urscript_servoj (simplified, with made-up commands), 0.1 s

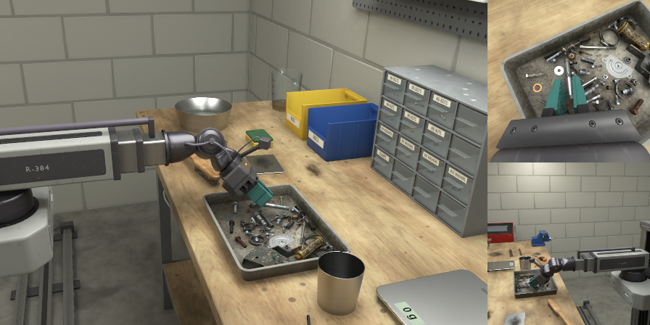R joints 2 33 33 -29 -50 -152, 633 -84 50, 64 -39 -66, -38 -91 17, 15. Torso joints 602. Base. Camera 233 -1078 621, 30 86 -41, 95 -32 2
servoj([0.0262, 0.033, 0.033, -0.5129, -0.8653, -2.6605])
rq_move(213)
set_torso([0.602])
set_base([0.000, 0.000, 0.0000])

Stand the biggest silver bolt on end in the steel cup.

servoj([0.0246, 0.032, 0.032, -0.5221, -0.8593, -2.6539])
rq_move(221)
set_torso([0.631])
